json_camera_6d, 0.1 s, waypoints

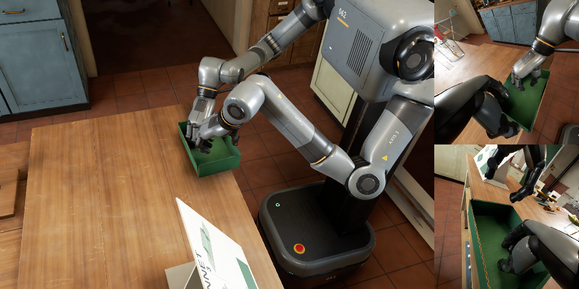R -36 -17 1136, 5 75 66, -44 61 -66, 24, tips 16 26 124, 25 67 125, 6 66 124, -14 67 121. L 13 -9 992, 26 53 81, 95 4 -32, 55, tips 17 -11 123, 27 -83 125, 6 -83 124, -16 -83 121. Base. Camera 799, 3 -72 -70
{"right": {"position": [-0.036, -0.017, 1.136], "rotation": [0.896, 0.257, -0.362, -0.441, 0.611, -0.658], "gripper": 0.024, "thumb": [0.016, 0.026, 0.124], "index": [0.025, 0.067, 0.125], "middle": [0.006, 0.066, 0.124], "ring": [-0.014, 0.067, 0.121]}, "left": {"position": [0.013, -0.009, 0.992], "rotation": [0.202, -0.844, 0.496, 0.945, 0.036, -0.325], "gripper": 0.055, "thumb": [0.017, -0.011, 0.123], "index": [0.027, -0.083, 0.125], "middle": [0.006, -0.083, 0.124], "ring": [-0.016, -0.083, 0.121]}, "base": [0.000, 0.000, 0.000]}

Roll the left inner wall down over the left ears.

{"right": {"position": [-0.037, -0.010, 1.147], "rotation": [0.893, 0.245, -0.378, -0.444, 0.624, -0.643], "gripper": 0.032, "thumb": [0.017, 0.024, 0.124], "index": [0.025, 0.067, 0.125], "middle": [0.006, 0.078, 0.129], "ring": [-0.014, 0.068, 0.122]}, "left": {"position": [0.013, -0.006, 0.990], "rotation": [0.203, -0.845, 0.495, 0.944, 0.033, -0.330], "gripper": 0.056, "thumb": [0.017, -0.011, 0.123], "index": [0.027, -0.082, 0.125], "middle": [0.006, -0.083, 0.124], "ring": [-0.016, -0.083, 0.121]}, "base": [0.000, 0.000, 0.001]}
